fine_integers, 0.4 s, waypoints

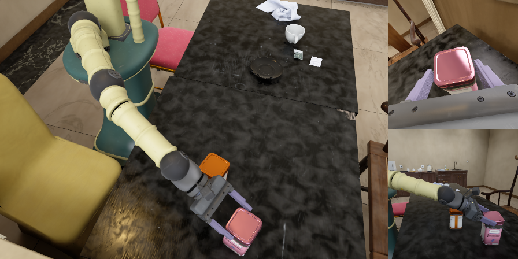R 581 702 892, 26 85 -46, 93 -36 -12, 81. Camera 856 661 1625, -58 -17 -80, -28 96 0
58099,70172,89179,-18822,-11920,-10316,8054

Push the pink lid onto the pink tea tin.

57968,70468,88551,-19608,-13269,-10278,6571
